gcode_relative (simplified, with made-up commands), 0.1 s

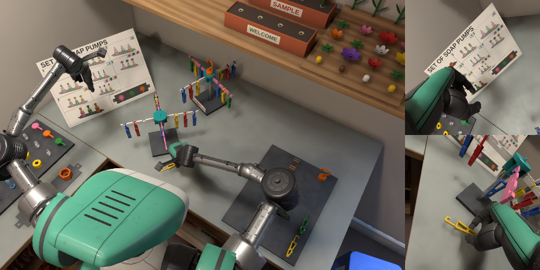R 486 87 49, -1 1 -100, 71 70 0, 1, tips 15 37 124, 16 61 125, 7 44 63, -10 41 57, -21 41 51. L 557 434 289, -6 -14 -99, -76 -64 13, 10, tips 15 -29 124, 15 -65 125, 6 -43 75, -10 -41 66, -22 -39 59. Base. Camera -103 -246 1181, 54 20 -82, 35 -94 0

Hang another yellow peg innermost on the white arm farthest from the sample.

T1 G91 G1 X-5.7 Y-9.6 Z11.5 A-0.1 B3.6 C-2.6 S0.0
T2 G91 G1 X-8.2 Y-27.3 Z-1.4 A-3.2 B1.8 C0.2 S10.1
